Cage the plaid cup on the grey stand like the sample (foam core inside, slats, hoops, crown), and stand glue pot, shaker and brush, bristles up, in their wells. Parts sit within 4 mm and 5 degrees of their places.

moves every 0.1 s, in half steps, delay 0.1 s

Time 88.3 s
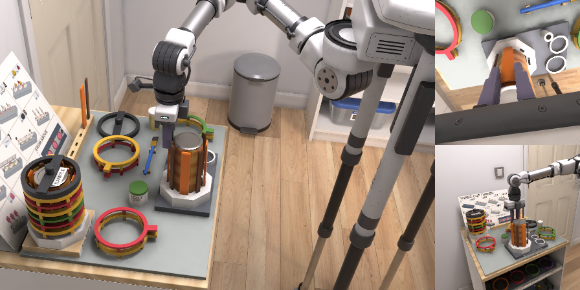C540 R484709494501600499510501600021e525635574

R500500500500500500510
R500500500500500500509
hold
hold
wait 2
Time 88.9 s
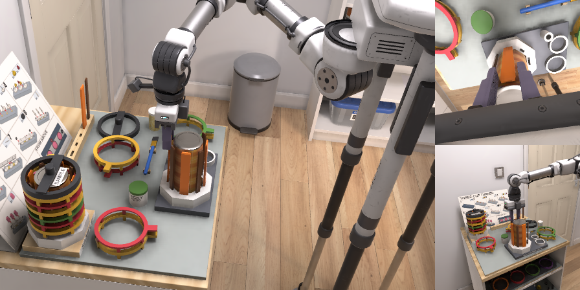C540 R484709494501600499510501600030e525635574

R500492500
R500470500
R494452505
R478448523
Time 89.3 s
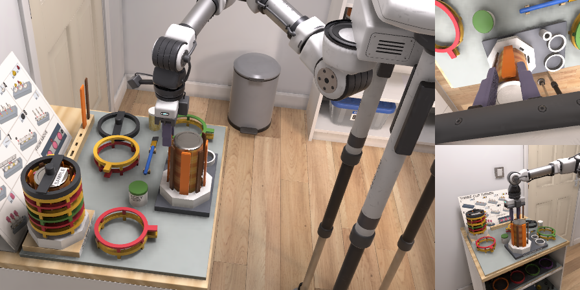C540 R484706494501600499510501600030e526634574

R461456542500500500491
R441472561
R429486572
R423496578
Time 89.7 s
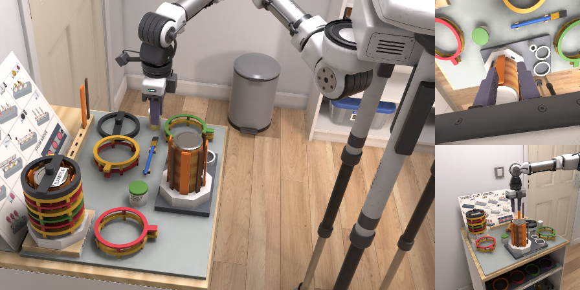C540 R474697504501600499510501600030e529631576

R424500579
R424500579
R424500579
R425502577
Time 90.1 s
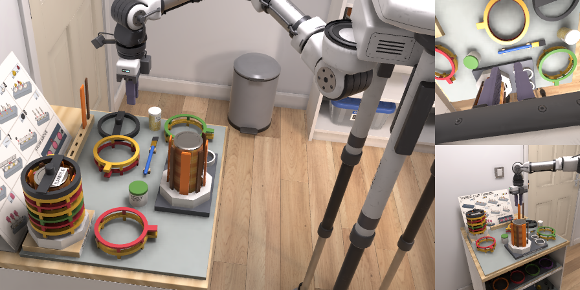C540 R458696521502600499510501600021e529635577

R426502578503500501500
R424500579
R423500578
R423502578
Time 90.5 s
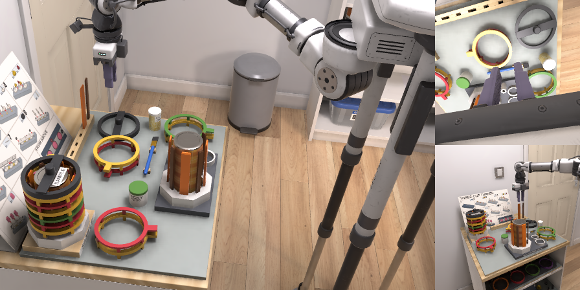C540 R442697538502600499510500600021e525638575

R425508577502500504500
R425514574
R436522564
R456532545503500501500
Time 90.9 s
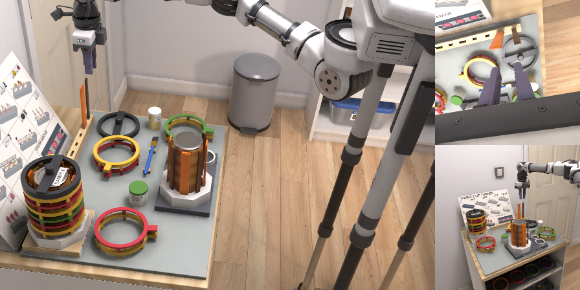C540 R426699554501600500510500600021e517642568

R474532524
hold
hold
hold
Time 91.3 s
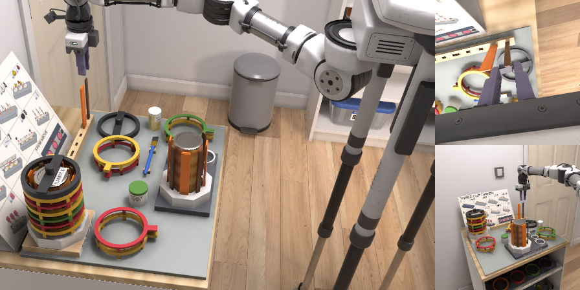C540 R422703559501600501509499600021e512647563

hold
R497514499
R497526499
R497536499
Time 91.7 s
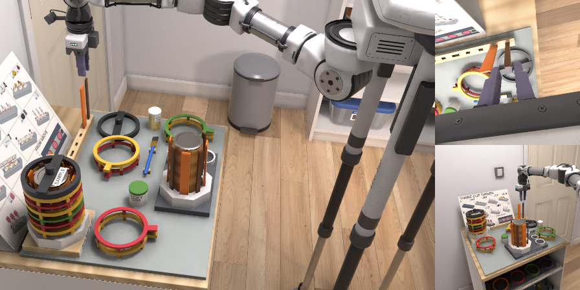C540 R422705559501600501510499600021e512647563

R500538500
R500534500
R498528501
R498518501
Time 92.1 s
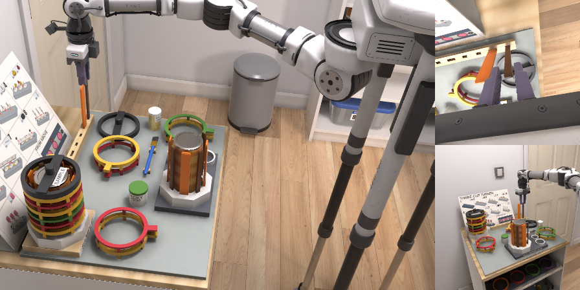C540 R421712559501600501509499600021e512651564

R500506500
hold
R500498500500500500479
hold
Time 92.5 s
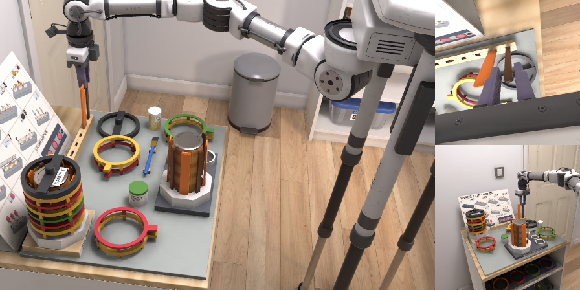C540 R421714559501600501509499600021e512652564

hold
hold
hold
hold
R500496500
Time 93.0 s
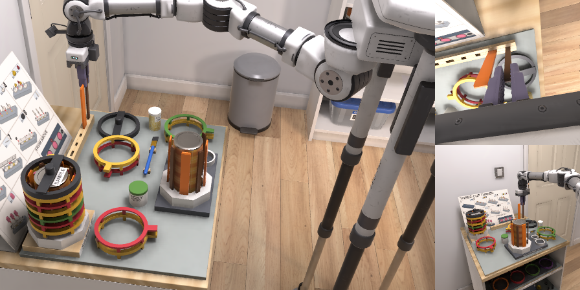C540 R421714559501600501509499600011e512652564

R500480500
R502460499
R504446495500502500500
R512444489500504500500
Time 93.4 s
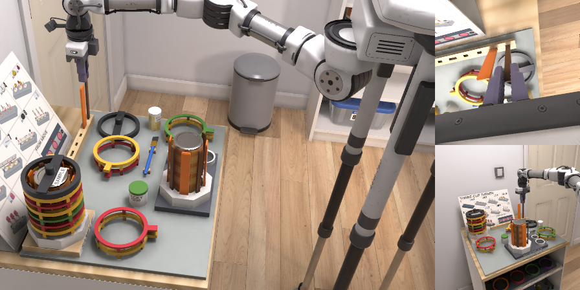C540 R422708559501600501510499600011e512650563

R533450472499512498500
R555462454499520498500
R574472442500524500500
R582480436499528498500
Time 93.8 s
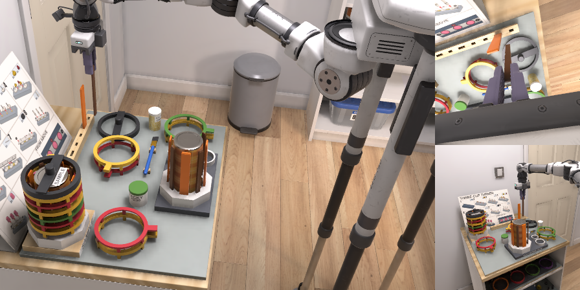C540 R430699552501600501520499598011e517643568

R584484430497530499500
R584488430497530499500
R584490430499530498500
R584488430499530498500
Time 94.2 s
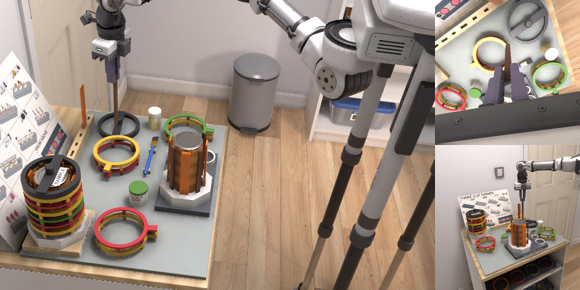C540 R445696539500600501538499592011e528636577

R584488430499528498500
R585490430499528498500e526482511
R585490430498530496500e516506514
R584490432497530499500e513506512
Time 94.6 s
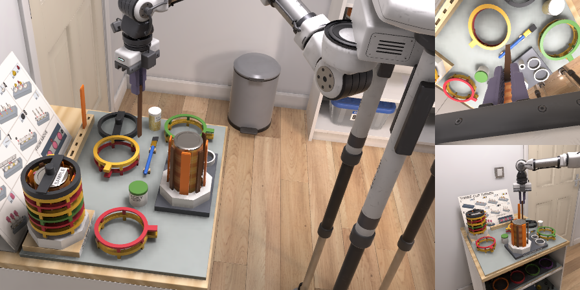C540 R465693523501600501559499581011e535630579

R582492431497530499500e510498506
R577498436499528498500e499510503
R561518449499520498500e490524503
R542536463499514498500
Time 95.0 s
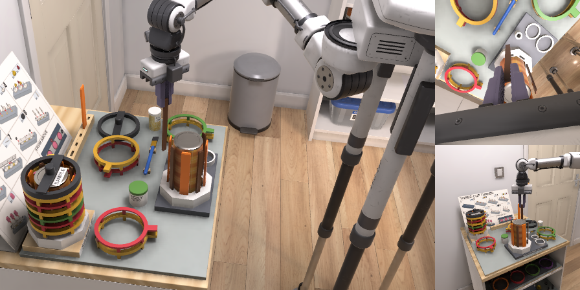C540 R482692509501600500574500567011e537631581

R525538474
R517528480
R510516488
hold
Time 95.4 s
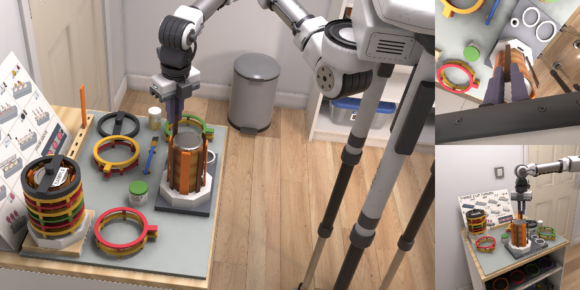C540 R487699504501600500577499564011e534634581

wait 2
R502500499
R504502495
R506504495
R504506495
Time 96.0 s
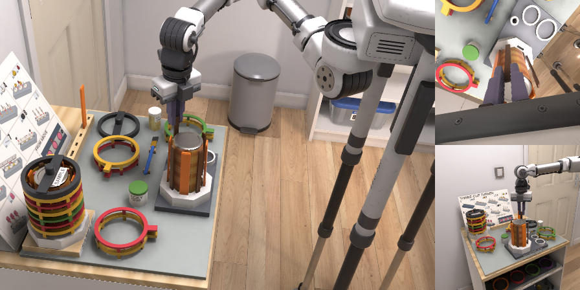C540 R488699503501600499577499564011e534634581

R503506496
R501508497
R500510500
R500512500
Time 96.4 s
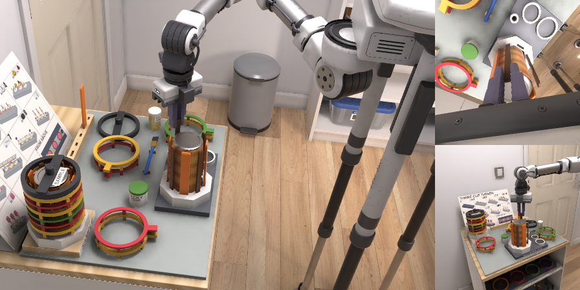C540 R488701502501600499577499564011e533635581

R500510500
R500510500
R500510500
R500510500
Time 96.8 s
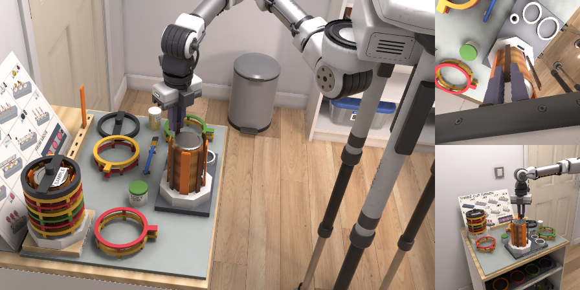C540 R488703502501600499577499564011e533636581

R500510500
R500510500
R500510500
R500510500
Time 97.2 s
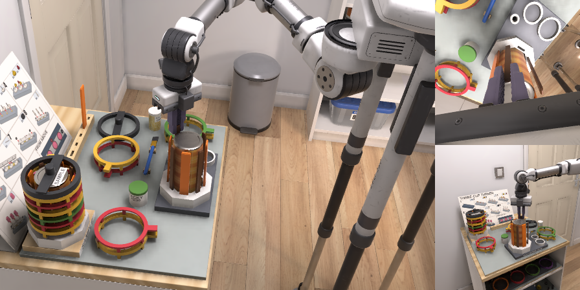C540 R488705502501600499577499564011e533637581

R500510500
R500510500
R500512500
R500512500
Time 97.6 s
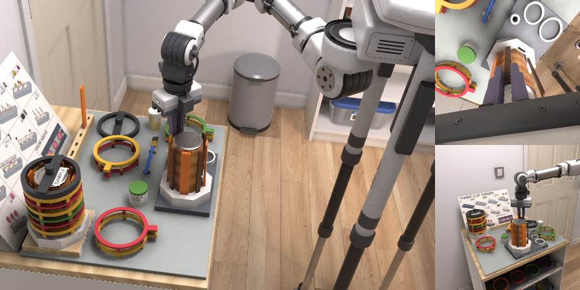C540 R488707502501600500577499564011e532637581

R500510500
R500510500
R500500500
hold
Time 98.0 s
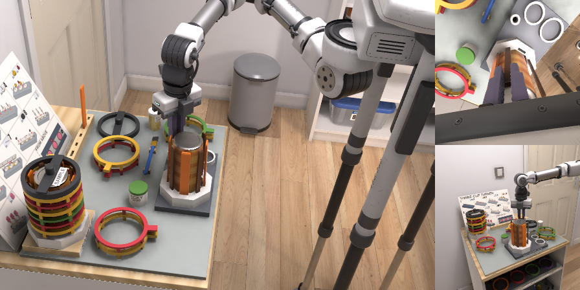C540 R488709502501600500577499564011e532638581

hold
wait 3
R500500500500500500510
R500500500499500503509
hold
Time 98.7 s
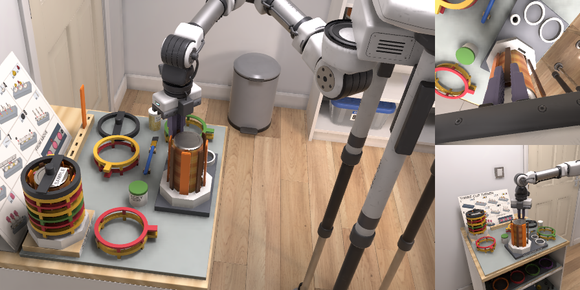C540 R488709502501600500577499564011e532638581

R500500500500500500500
hold
hold
R500490500
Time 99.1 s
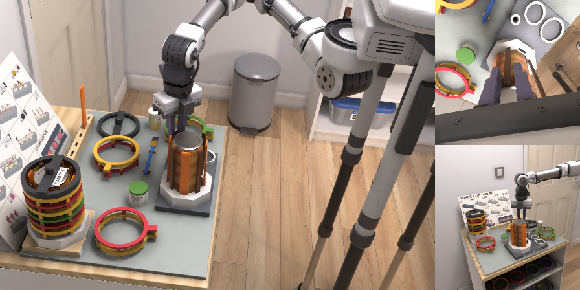C540 R488709502501600499577500564020e532638581

R500470500
R494456505500498500500
R479452515500494500500
R458458528500486500511
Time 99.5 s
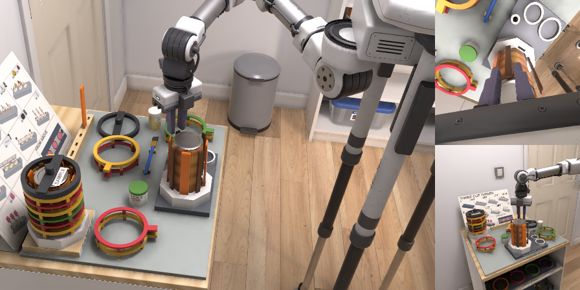C540 R488703502501600499577500564020e533636581

R436470542500478500500
R424484553500474500500
R417494558500472500500
R416498559501472502500
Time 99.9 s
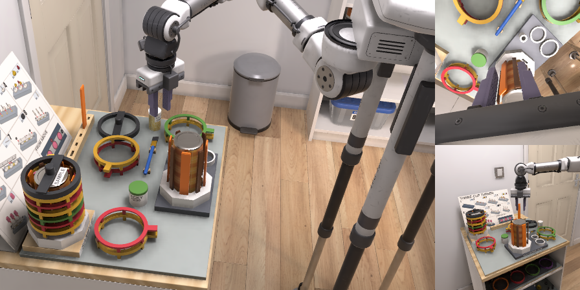C540 R476697511501600499567500574031e534636581

R416500556503472501500
R416500556501472502500
R415502557501472502500
R416502559501472502500
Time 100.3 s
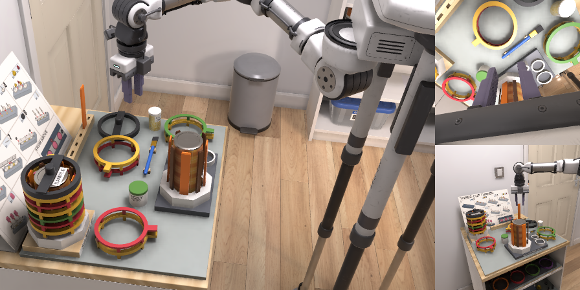C540 R458696523501600500550500587031e529639579

R415500557501472502500
R416500556501472502500
R416502556501472502500
R416508556501472502500
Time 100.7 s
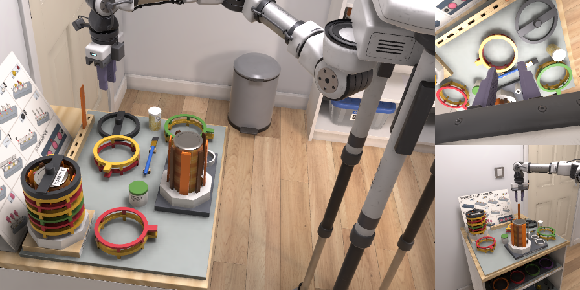C540 R440697536501600500531500595031e522643573

R419516553501474502500
R432524543501478502500
R455532530503486501500
R476528515503492501500
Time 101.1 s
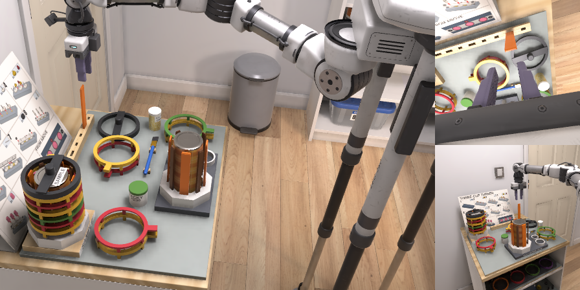C540 R424700547502600500513500599031e512647563

R491516505
hold
hold
hold
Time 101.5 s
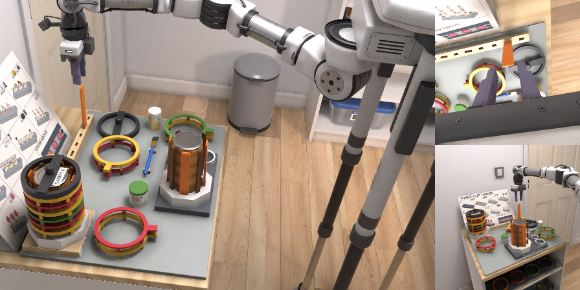C540 R421704549502600501509499600031e510649561

R498512501
R498524501
R497534499
R497536499
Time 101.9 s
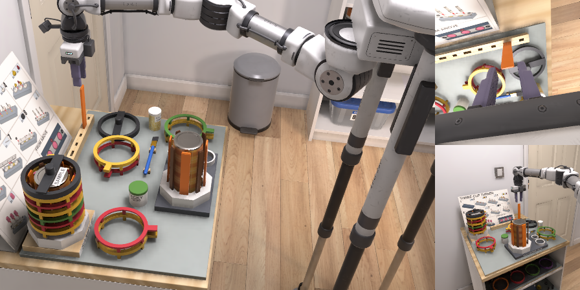C540 R421706549501600501509499600031e510650561

R498534501
R498528501499500503469
R498516501
R500504500500500500500
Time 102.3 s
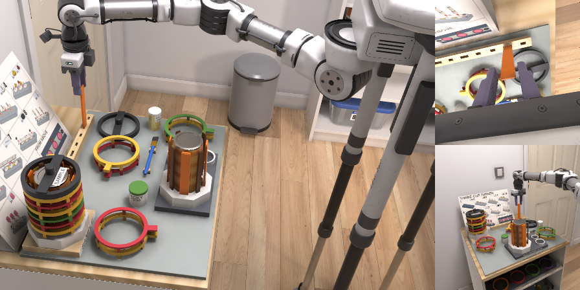C540 R420713549501600501509499600031e510653561

hold
R500496500
R500478500
R502458499
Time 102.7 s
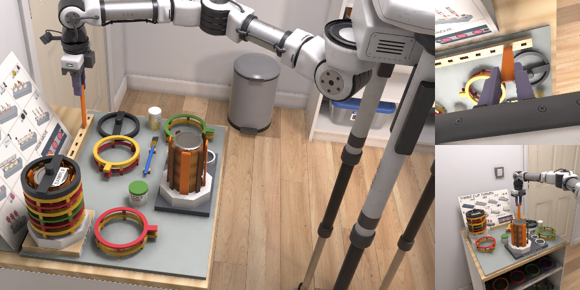C540 R420713549501600501509499600021e510654561

R507444496500504500500
R518444491500510500500
R543450478499526498500
R570462466499540498500
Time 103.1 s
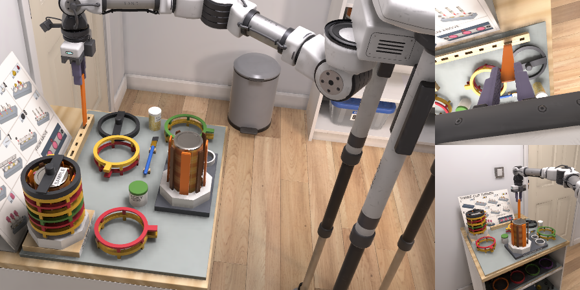C540 R422703548500600501513499599021e511648562

R588472457499550498500
R597480453499556498500e558482556
R600488449499558498500
R600490449499558498500
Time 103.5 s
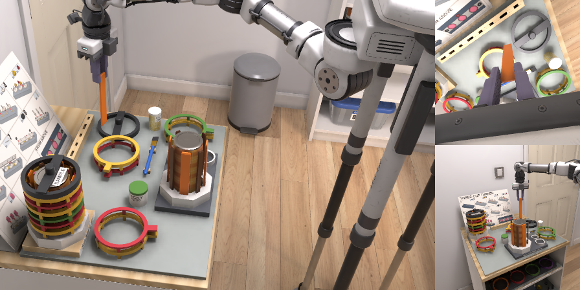C540 R439697540501600501546499589021e523643574

R602488448499558498500
R602488450496558497500
R601490451497558499500
R600490449499558498500
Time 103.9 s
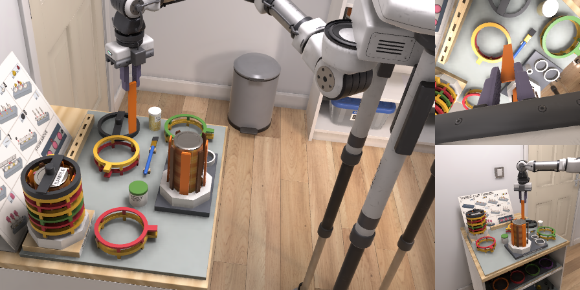C540 R460694529500600500578500562021e534637582

R600488449499558498500
R600490449496558497500e538474512
R600494449496558497500e529502517
R594500452499556498500e521506514
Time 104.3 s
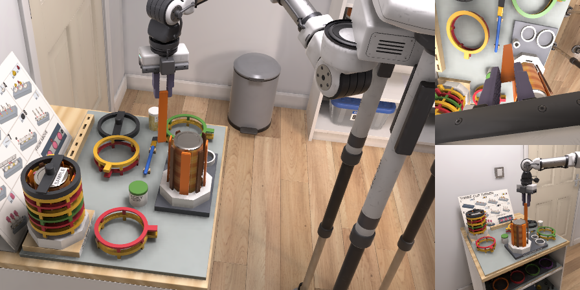C540 R478692520500600500596500530021e543630585

R572518461499544498500e512498505
R549534468499530498500e503496501
R523538475
R506530477500504500500
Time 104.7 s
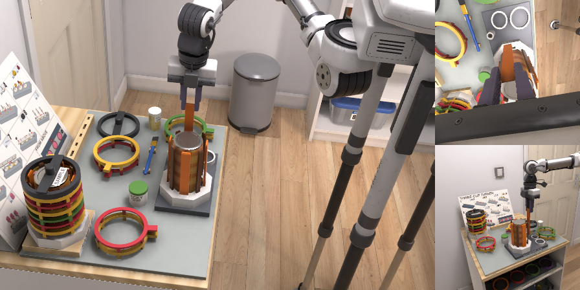C540 R497695510500600499600499492021e546630586

R499516485
hold
hold
hold
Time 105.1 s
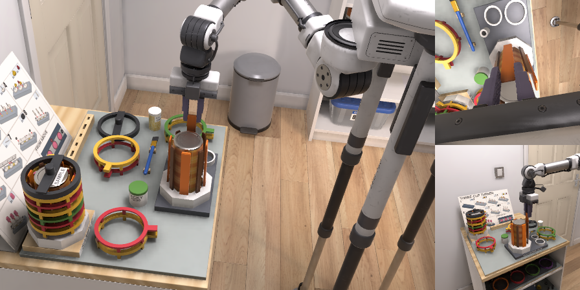C540 R498699506500600499600499490021e543631585

R499502498
R499504494
R500504491
R501504493
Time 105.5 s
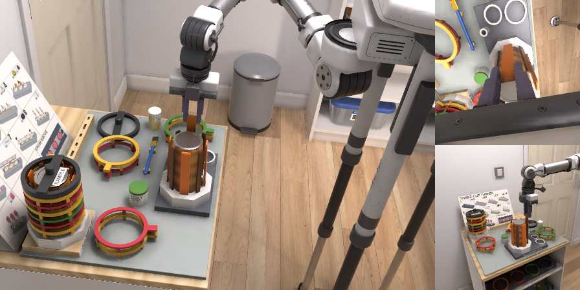C540 R497699506500600499600500491021e543631585

R502506495
R501508497
R500510500
R500510500
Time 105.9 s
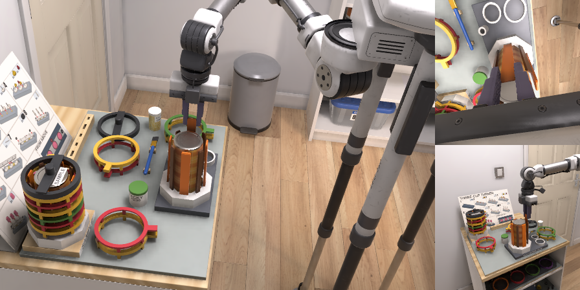C540 R498701505500600499600500490021e542631584

R500510500
R500510500
R500512500
R500512500
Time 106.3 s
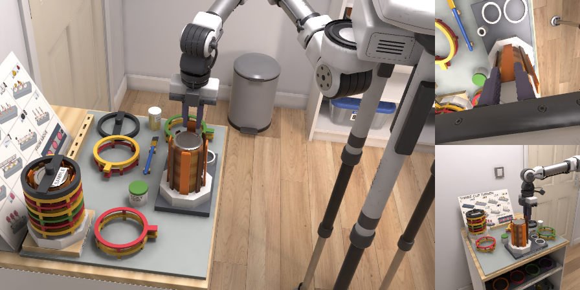C540 R498703505500600499600500491021e541632584

R500510500
R500510500
R500510500
R500510500
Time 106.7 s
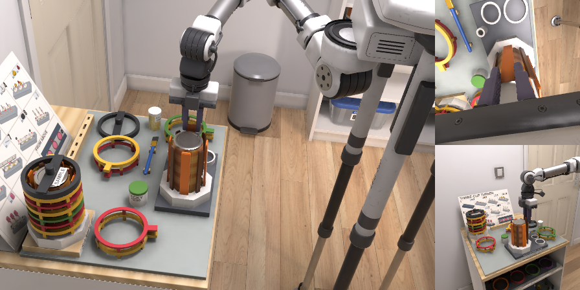C540 R498706505500600499600499491021e541633584

R501510502
R501510502
R500510500
R500510500
